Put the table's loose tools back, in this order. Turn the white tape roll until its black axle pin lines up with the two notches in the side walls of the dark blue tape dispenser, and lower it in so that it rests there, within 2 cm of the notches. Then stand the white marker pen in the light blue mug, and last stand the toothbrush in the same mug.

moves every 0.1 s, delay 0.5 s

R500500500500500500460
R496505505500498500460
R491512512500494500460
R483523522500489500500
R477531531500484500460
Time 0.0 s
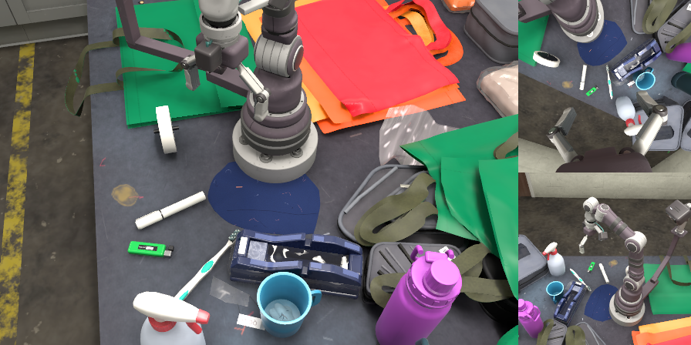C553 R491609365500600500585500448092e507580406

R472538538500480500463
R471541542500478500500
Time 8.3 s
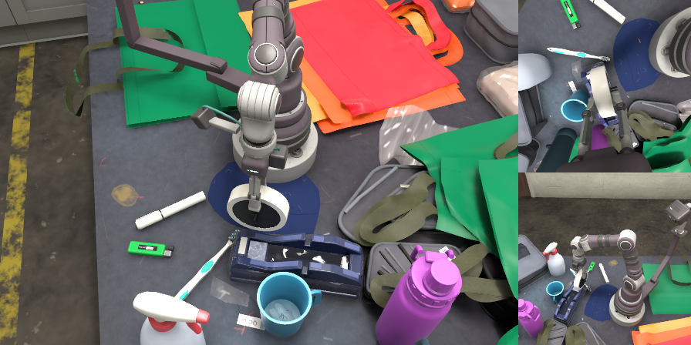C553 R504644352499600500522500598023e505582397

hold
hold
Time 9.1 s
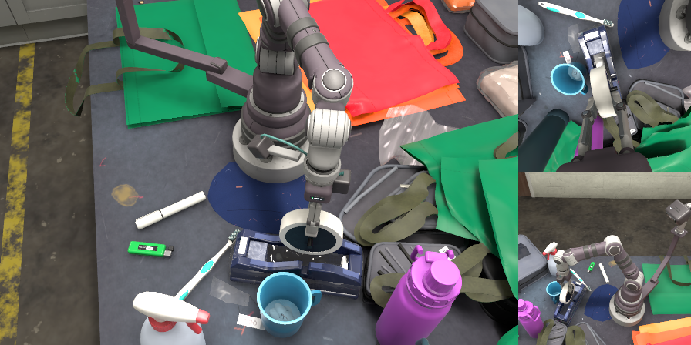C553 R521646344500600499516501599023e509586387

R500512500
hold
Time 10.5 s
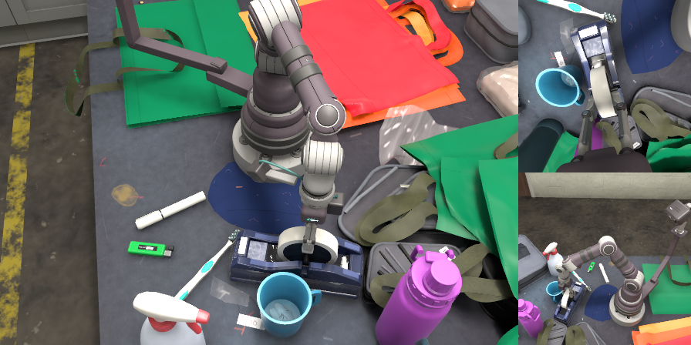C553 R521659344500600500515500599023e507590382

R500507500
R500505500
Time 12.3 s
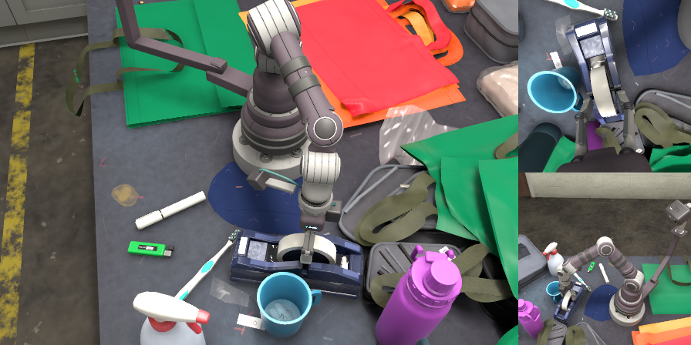C553 R521663344500600500515500599040e506591381

hold
hold
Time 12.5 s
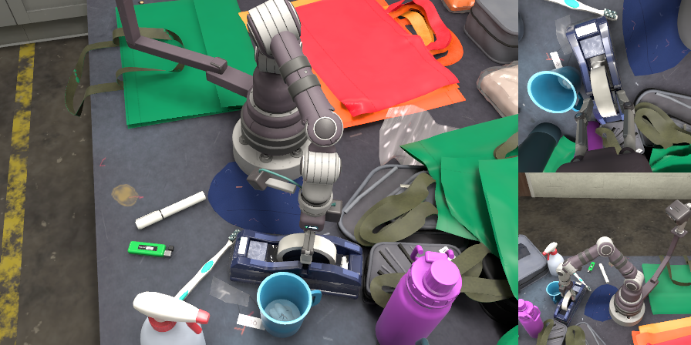C553 R521663344500600500515500599040e506591381

R490493502499497499500
R479485504499494498500
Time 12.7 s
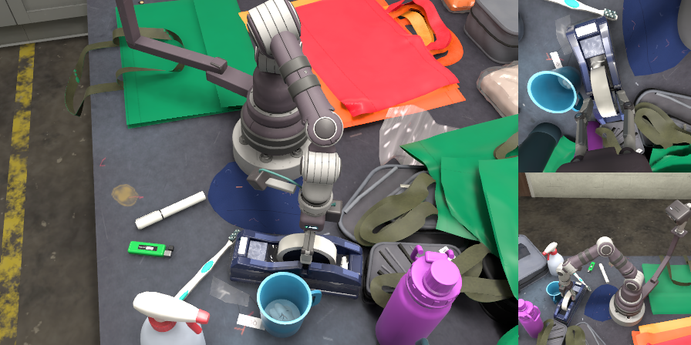C553 R521663344500600500515500599040e506591381

R462481507499489495500
R449482509500485493500
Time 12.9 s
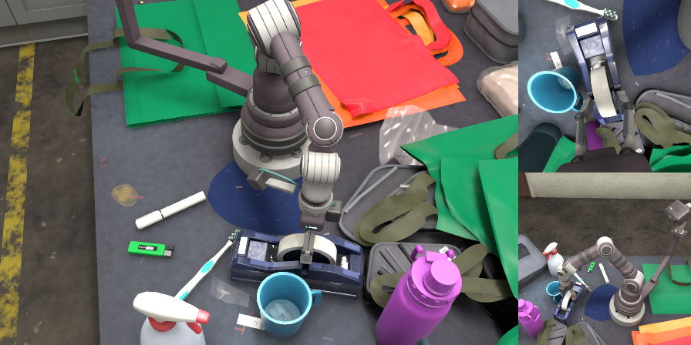C553 R521663344500600500515500599040e506591381

R439490512500482490500
R434498514501480489500
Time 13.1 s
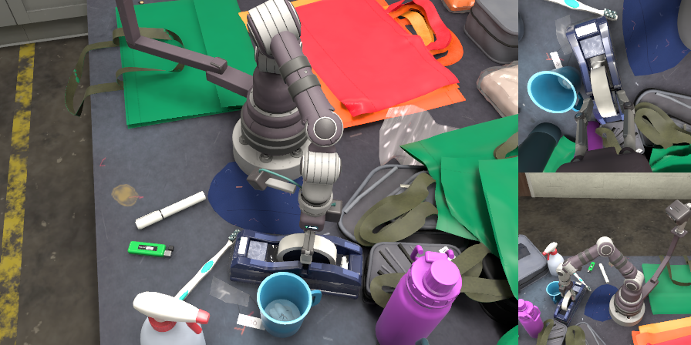C553 R521663344500600500515500599040e506591381

R432507516501480489500
R432513518501480489500
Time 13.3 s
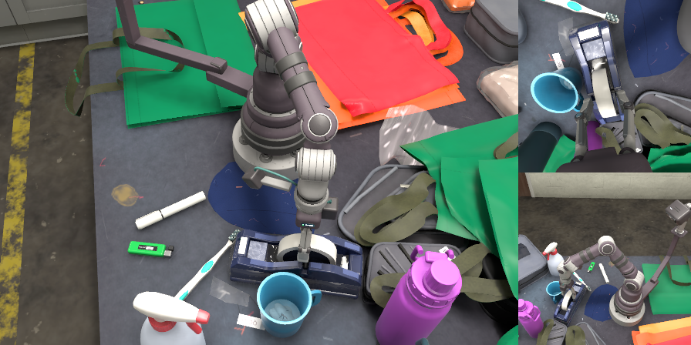C553 R517660345502600500511500599040e504589384

R434518520502481489500
R435521522503482489500
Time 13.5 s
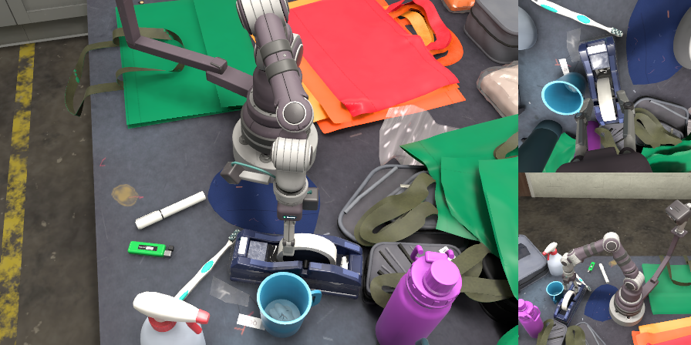C553 R509657346506600500502500600040e500587388

R437524523503483490500
R437525525503484491500
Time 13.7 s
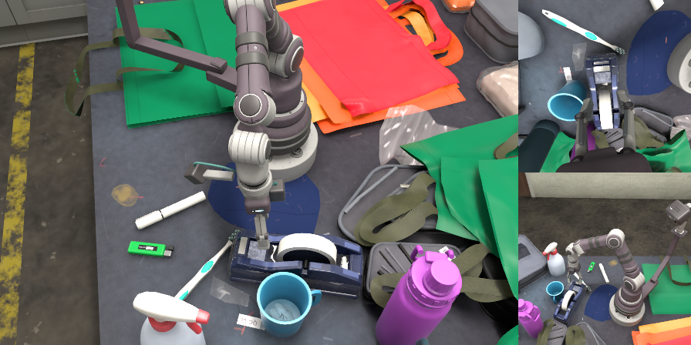C553 R501657347511599501494500600040e498587389

R439526526503485493500
R442525527503487494500
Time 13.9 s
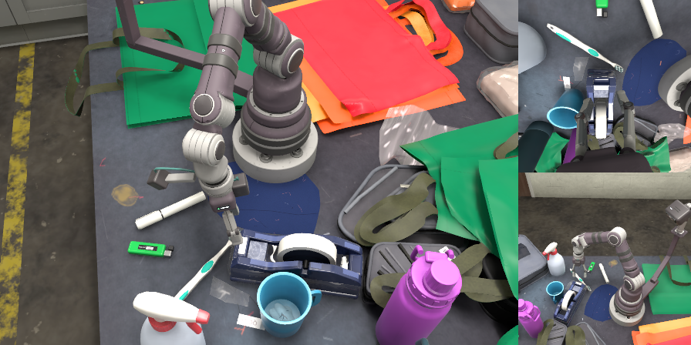C553 R490659350517598503483500599040e493589389

R449521525503490496500e470555503
R459517522503493497500e476555506
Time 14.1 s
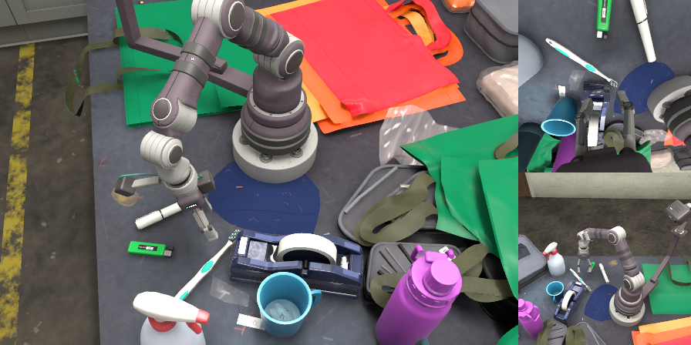C553 R476663354525597507471500596040e484596387

R473511515e485541505
R486506509501498500500e493524503
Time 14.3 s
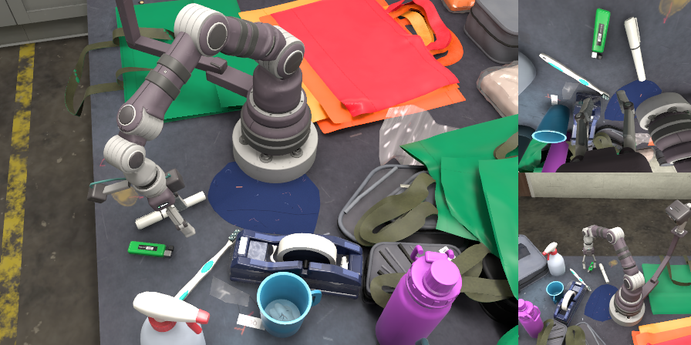C553 R466667358529595511462501593040e478603385

hold
hold
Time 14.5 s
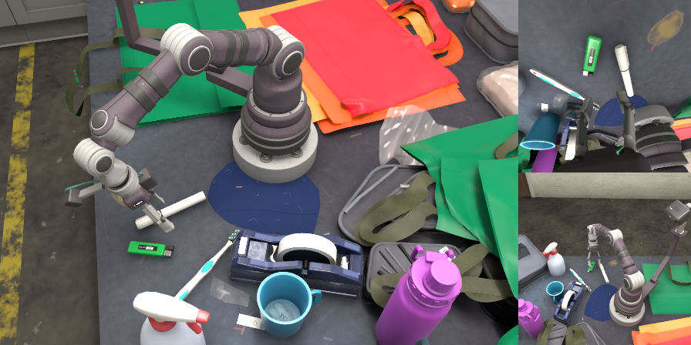C553 R459670361531594514457501590040e476607385

hold
hold
